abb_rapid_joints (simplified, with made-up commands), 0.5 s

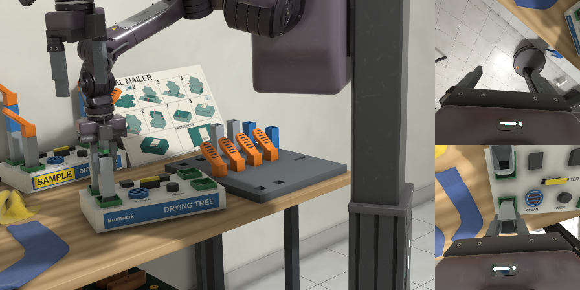R joints 90 0 -116 61 -68 12 19, 543 5 153, 0 0 -100, -71 -70 0, 31. L joints 14 136 -5 126 -70 42 126, 336 388 432, 0 0 -100, 0 -100 0, 110. Torso joints 826. Base. Camera -279 1340 616, 36 -90 -26, -93 -36 -4
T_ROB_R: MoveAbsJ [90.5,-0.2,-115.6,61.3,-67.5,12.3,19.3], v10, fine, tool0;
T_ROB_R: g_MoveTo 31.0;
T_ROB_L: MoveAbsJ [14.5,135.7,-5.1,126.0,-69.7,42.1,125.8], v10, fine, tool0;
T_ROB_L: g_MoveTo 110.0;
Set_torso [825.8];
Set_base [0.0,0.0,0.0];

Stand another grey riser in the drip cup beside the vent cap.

T_ROB_R: MoveAbsJ [86.7,-2.0,-117.5,56.7,-65.1,11.8,17.6], v60, fine, tool0;
T_ROB_R: g_MoveTo 0.3;
T_ROB_L: MoveAbsJ [13.6,135.7,-4.7,125.5,-69.5,42.1,125.9], v10, fine, tool0;
Set_base [0.0,-0.1,0.0];
